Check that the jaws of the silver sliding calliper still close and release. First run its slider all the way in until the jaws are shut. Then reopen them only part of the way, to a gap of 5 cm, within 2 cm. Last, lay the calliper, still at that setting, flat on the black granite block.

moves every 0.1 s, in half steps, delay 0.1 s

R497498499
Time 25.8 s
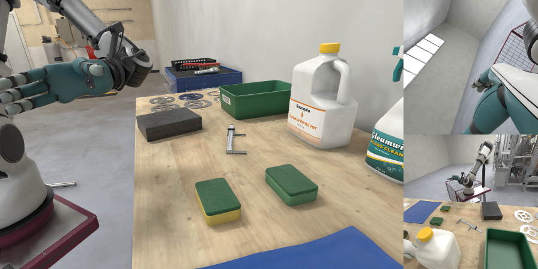C523 R447509327532494406406511467096t515488623i521606624m504606625r487607622e387452402

Rm500498500
Ri498500500m500481499r500489501
Ri496500500m500456485r500458494
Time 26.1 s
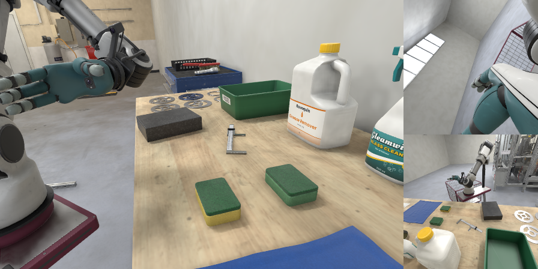C523 R447509327532494406406511467096t515488623i521606624m504605625r487606622e387452403

Ri495500500m502445462r502437467
Rm502459456r503449447
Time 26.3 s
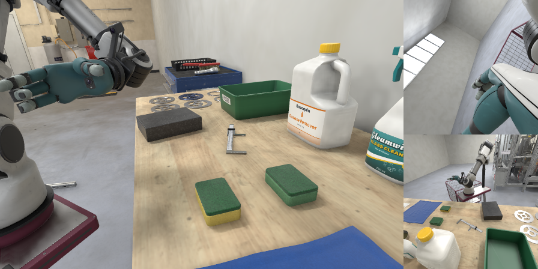C523 R447509327532494406406511467086t515488623i518605624m504572617r487577620e387452403

Ri498500500m502483469r502478457
Rr501496479
